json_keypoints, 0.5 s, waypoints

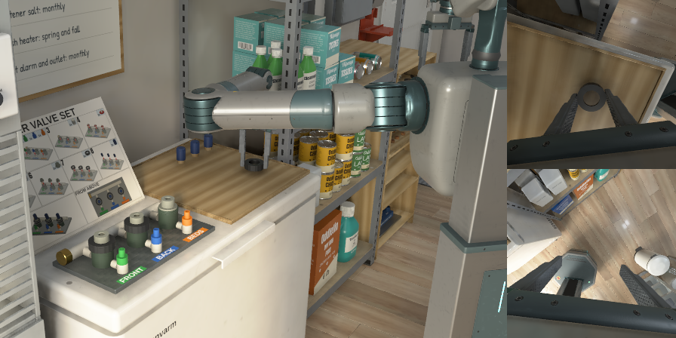R 504 -140 1162, 0 0 -100, 0 -100 0, 128. L 487 447 882, 0 0 -100, -38 -93 0, 59. Base. Camera -1382 915 1691, 89 -22 -40, -23 -97 4
{"right": {"points": [504.1, -139.7, 1281.7, 503.9, -65.9, 1161.6, 503.8, -213.9, 1161.8]}, "left": {"points": [486.7, 447.1, 1002.3, 471.8, 410.5, 882.3, 501.9, 483.8, 882.3]}, "base": [0.0, 0.0, 0.000]}

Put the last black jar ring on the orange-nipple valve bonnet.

{"right": {"points": [503.8, -140.1, 1281.9, 503.6, -66.1, 1161.9, 503.4, -214.1, 1161.9]}, "left": {"points": [455.5, 476.2, 1084.9, 445.8, 439.8, 964.9, 466.1, 512.6, 965.0]}, "base": [0.1, -0.1, 0.000]}
